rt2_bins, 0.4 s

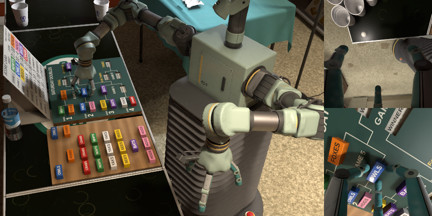R 332 -562 734, 5 -2 -100, -91 42 -6, 42, tips 0 -31 147, 24 15 146, -24 14 146. L 496 364 1044, 0 0 -100, 0 -100 0, 142, tips 0 82 147, 71 -41 147, -71 -41 147. Base. Camera 1122 836 1928, -52 -57 -63, -76 65 5

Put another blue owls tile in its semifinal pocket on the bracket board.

0 133 135 146 128 128 128 174 128 128 128 128 128 128 126 128 128 128 128 128 128 128 128 0 128 128 128 128 128 128 128 128 128 128 128 128
